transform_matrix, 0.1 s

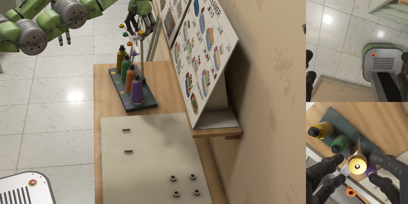R 688 -64 283, 0 -1 -100, 61 -79 1, 38, tips 18 -27 147, 18 27 146, -18 27 147, -18 -27 147. L 427 310 127, 0 0 -100, 0 -100 0, 126, tips 18 74 147, 18 -74 147, -18 -74 147, -18 74 147. Base. Camera 123 -1537 1144, 31 73 -61, 92 -38 1
right matrix: 0.792 0.611 0.002 0.688 0.611 -0.792 -0.006 -0.064 -0.001 0.006 -1.000 0.283; gripper: 0.038; thumb: 0.018 -0.027 0.147; index: 0.018 0.027 0.146; middle: -0.018 0.027 0.147; ring: -0.018 -0.027 0.147
left matrix: 1.000 0.000 -0.001 0.427 0.000 -1.000 -0.001 0.310 -0.001 0.001 -1.000 0.127; gripper: 0.126; thumb: 0.018 0.074 0.147; index: 0.018 -0.074 0.147; middle: -0.018 -0.074 0.147; ring: -0.018 0.074 0.147
base: 0.000 0.000 0.000

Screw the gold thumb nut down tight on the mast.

right matrix: 0.689 0.725 0.002 0.683 0.725 -0.689 -0.002 -0.071 0.000 0.002 -1.000 0.284; thumb: 0.019 -0.027 0.147
left matrix: 1.000 -0.001 -0.001 0.427 -0.001 -1.000 0.000 0.310 -0.001 0.000 -1.000 0.127
